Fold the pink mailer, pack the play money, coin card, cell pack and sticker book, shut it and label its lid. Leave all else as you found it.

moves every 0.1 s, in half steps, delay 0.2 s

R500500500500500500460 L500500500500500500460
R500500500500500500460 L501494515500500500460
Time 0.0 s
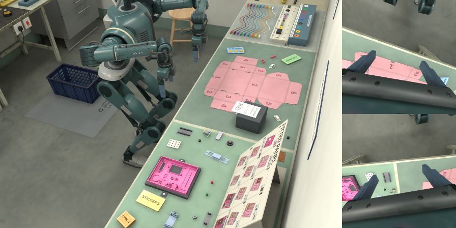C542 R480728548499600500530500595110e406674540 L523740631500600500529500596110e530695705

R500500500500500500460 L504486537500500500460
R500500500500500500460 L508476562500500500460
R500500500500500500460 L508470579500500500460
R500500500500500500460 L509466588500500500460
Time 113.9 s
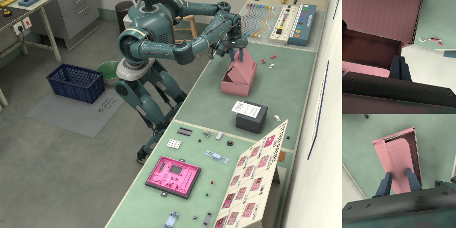C542 R569732602516599493410517541037e502691561 L581744630586537465538500592002e565717717

hold
hold
L498496493500502500500
hold
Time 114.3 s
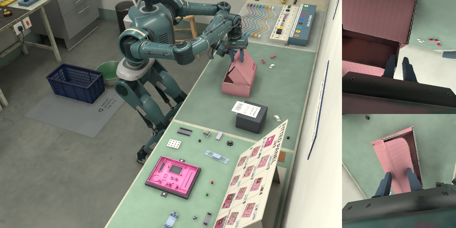C542 R570732601516598492410517541038e502691560 L581745630586538465538500593021e565717718

hold
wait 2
L481488500497502503500
L459476507497504503500
L441462517499504502500
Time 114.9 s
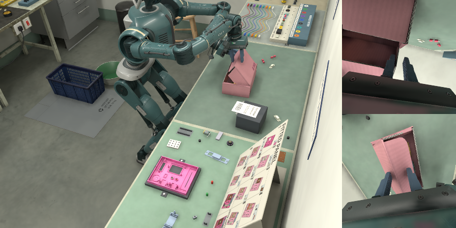C542 R569732601516598492410517541039e502691560 L580744631585539465538501592021e565717718

L434458530503504503500e503478497
R500522500496504492500 L458458540516512508500
R493528502491504482500 L499464551531520515500
R488526504488502474500 L524478553538522520500
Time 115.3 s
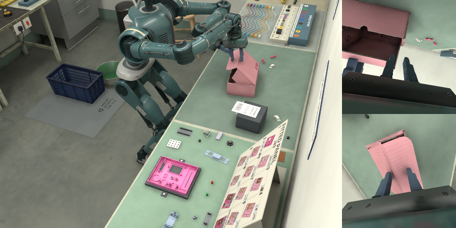C542 R569733602517598492411519540036e502691560 L569736637582544463543497590022e566713720

R492516504493500483500 L516488531523514512500
hold
L503502499502500501500
R500502500500502500500
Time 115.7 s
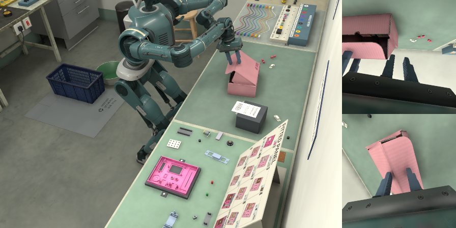C542 R567737603529595487414532539036e499692557 L572733644573558463553486584022e563706732

L500500500
hold
R500498500500500500524 L504502501503504503540
R499494502 L512504502512514508540
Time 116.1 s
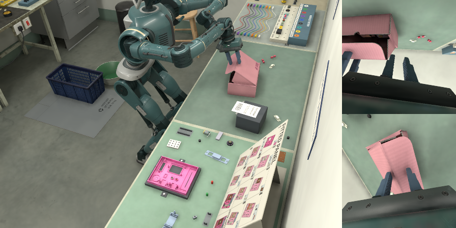C542 R567737603529595487414532540036e499692557 L572733644573558464553486584022e563706732

R499492504 L521504505518526515540
R499494508501496498500 L528504510525536519540
R500496511499494497500 L531504513530542523540
R502498511499494497500 L532504511530542523540
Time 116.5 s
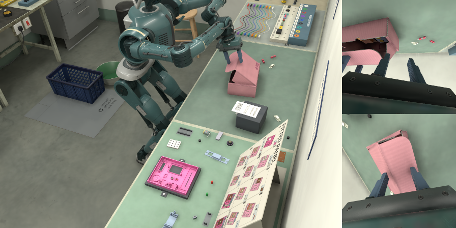C542 R567735604529595487414532539060e499691557 L576734645559570461569482570053e561704739

R502500513499494497500 L531506509530544523538
R502500513499494497500 L530506504528548523500
R504500514499494497500 L532508494522550521500
R504500514499494496500 L530514481517554519500
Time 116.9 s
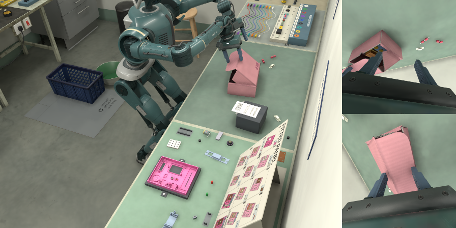C542 R567735606532594487413534534060e500691558 L583735647532587463591484539089e560702741

R504502514499494496500 L529520466509556516500
R502502511499494497500 L527520452502556513500
R502500511499494497500 L525526447496554511500
R502502511499496497500e501498503 L521534448494548511500e515516435
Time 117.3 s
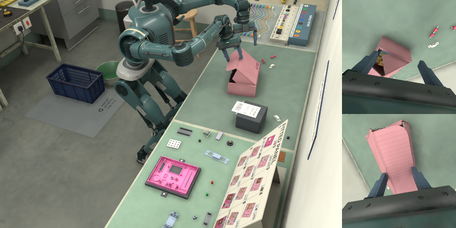C542 R568735609535593488412537530060e501691559 L590739640504593462600495497100e564704730

R503504510501496498500 L514538456497536508500
R504506506 L506536470499518502500
R504506501 L501530485
R502506501 L499516496498500499500
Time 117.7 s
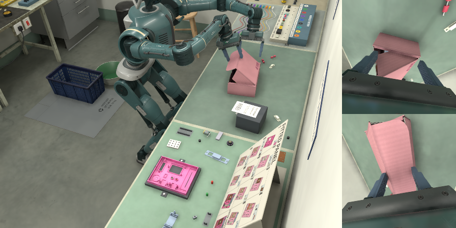C542 R568735611536592489412538527060e501691559 L593747630488592462596501471100e566708718

hold
hold
hold
L490510505
L482520509
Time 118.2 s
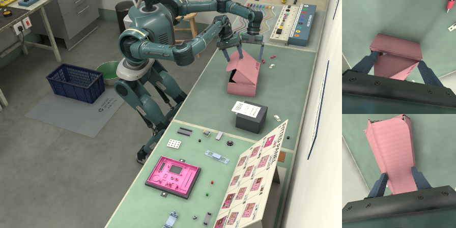C542 R569736611536592489412538527060e501692559 L592749630488591461595500470100e566709718

L487522506
L497516501
L500516500
L500516500
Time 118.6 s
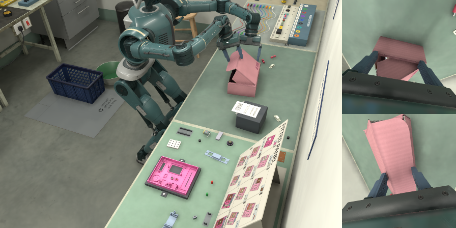C542 R569736611536593489412538527060e501692559 L590752631488591461596500471100e566711720

L500520500
L500524500
hold
hold
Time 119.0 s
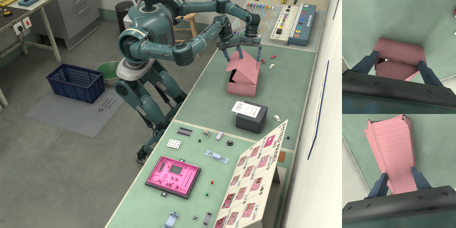C542 R569736611537592489412538527060e501692559 L590753631488591460596500471100e566712720

R507514498503500510500 L500530500
R514524496504500518500 L500534500
R519528494504498514500
R522524493502498507500
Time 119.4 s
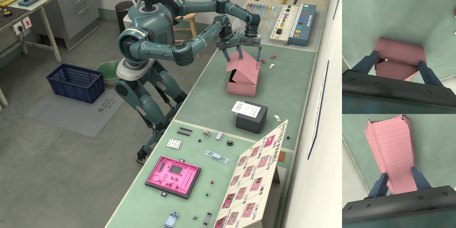C542 R569737611532594490410534528060e503693561 L590753631488590459596500471100e566712720

R524520492502500507500
R526518492502500511500
R528518493504500514497
R526518492504500512500
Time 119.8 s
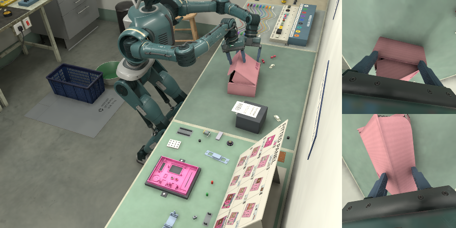C542 R573741610525596492408526528061e505696564 L590753631487590459596500471100e566712721

R517516495
R507512498499500496500
hold
hold
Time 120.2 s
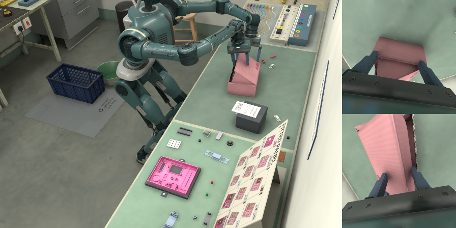C542 R576744609519598494406520528058e507697566 L590753631487590459596500471100e566712721

R504506499500500500503
hold
hold
R505504498500500500497
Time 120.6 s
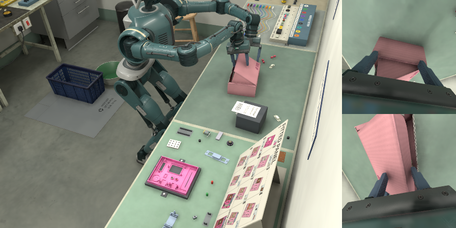C542 R576744609520598494406521528061e507697566 L590753631487590459596500471100e565712721

hold
R504504499500500500490
hold
R500504500500500500508
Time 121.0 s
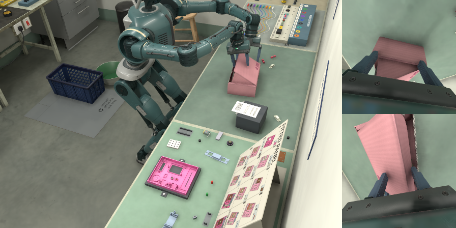C542 R576744609520598494407521528056e507697566 L590753631487590459596500471100e566712721

hold
hold
hold
hold
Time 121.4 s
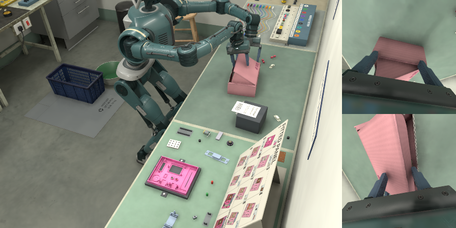C542 R576744609521598494407521529060e507697566 L590753631487590459596500471100e565712721

R503508499495500490503
R500514500493500478500
R498518499494500476500
R498518499495500483500
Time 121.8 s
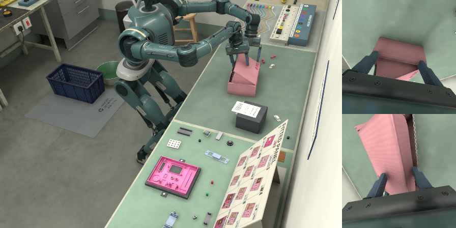C542 R576745609528596491409529528063e505697563 L590753631487590459596500471100e565712721

R498516499502500507500
R496514501508500526500
R496512501509500529500e512498519
R497512501507498522500
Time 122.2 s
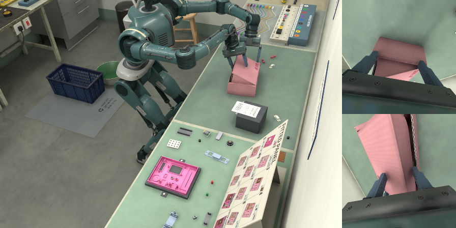C542 R575747609527596492408528528064e505699563 L590753631487590459596500471100e566712721

R500512500504498514500
hold
hold
R496510501503500510522
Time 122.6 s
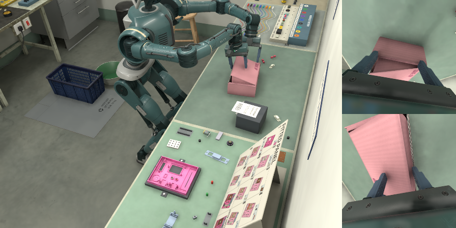C542 R574748610518598494406519528063e507698565 L590753631487590459596500471100e566712721

R489512502504500518500
R481514506506500524500
R480514508508500524500
R487518506508500524500
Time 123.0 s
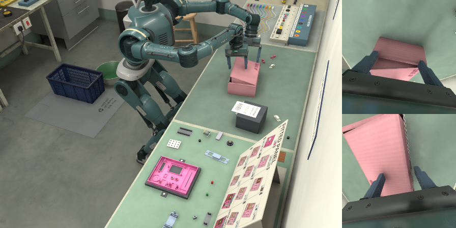C542 R571749610509600497405509529082e507699566 L590753631487590459596500471100e565712721

R492520504506500524500
R495520502505500517500
R497522501
hold
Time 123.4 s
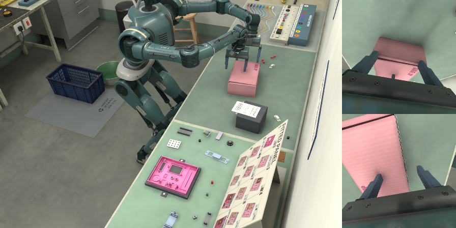C542 R569752611495600501405495530086e509702569 L590753631487590459596500471100e566712721

hold
hold
R499508502 L501526503
R499502502 L501520503
R499498502 L501512503
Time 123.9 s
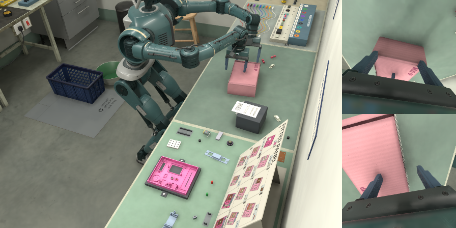C542 R569752611496600501405496530085e509702569 L590753631487590459596500471100e566712721

R499494502 L499506502
R499490502 L500496500
R500482500500500500500 L502484501
R496468501497500490500 L506454506503502499500
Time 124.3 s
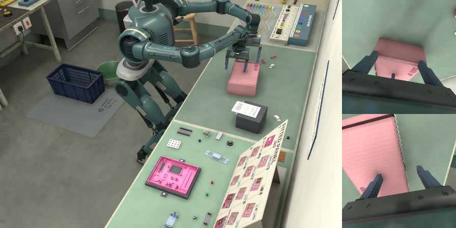C542 R569751611494600502405494529085e510701570 L590753631488591460596500471100e566712720

R491458497493500478500 L512428508507502498500
R484458467487502464500e458466438 L521412495520502492500e504432448
R477464433483504453500e433468413 L524412481531502490500
R470478405481506451500e414482402 L514442484522500493500
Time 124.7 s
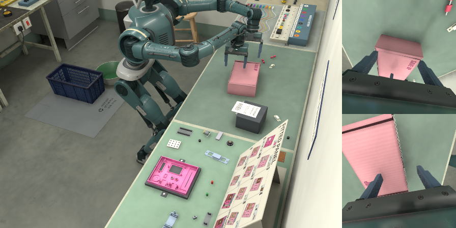C542 R568744610506600497405506529085e505696562 L592741632489593465595500470100e566703715

R468490393481508451500
R467492389479510450500
R468490387478510450500 L501502498500500500500
R467492384478508450500
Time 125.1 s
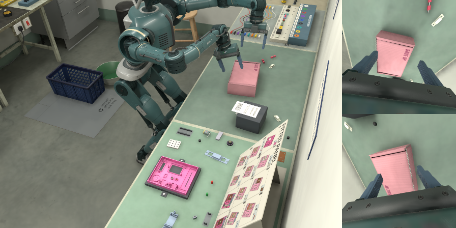C542 R561739589542589482417546531085e484695542 L595731630492597477595500469100e566696707

R465490384478508450500 L500502500
R464488385479508450500
R465486390479508450500e380534474
R468488406481508457500e395528484
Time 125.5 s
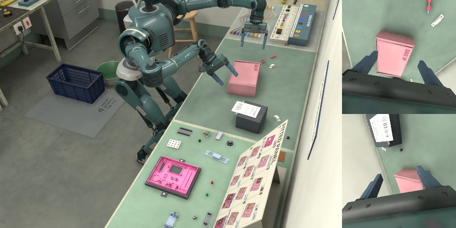C542 R554737564570562465443578525085e457702530 L595731630493597477595500469100e566696707

R474490429486506467500e424522494
R487494459491504482500
hold
hold
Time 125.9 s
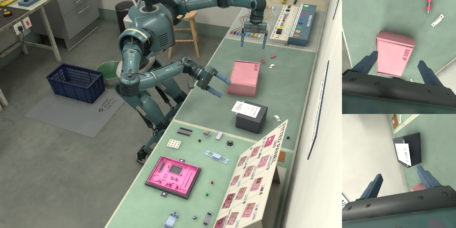C542 R547735545582535455469594517085e439706529 L595731630493597477595500469100e566696707

R500500500
R501504498500500500460
R508518496500500500460
R516534491500502500460
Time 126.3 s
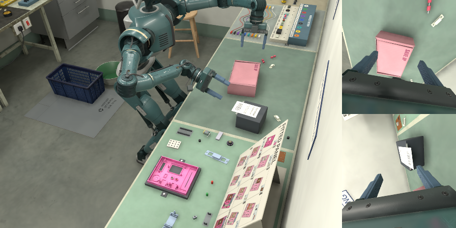C542 R547734545583534455470594516085e439707529 L595731630493597477595500469100e566696707

R524550485500502500460
R528558482500502500464
R529548483
R532530482
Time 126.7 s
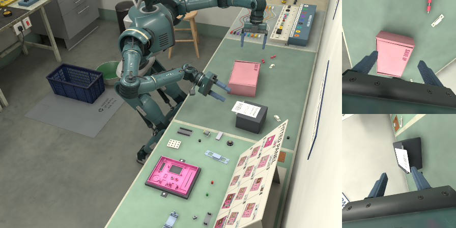C542 R551743542582534454470594517050e444710529 L595731630493597477595500469100e566696707

R534516482
R532508482
R526504486
R519502490
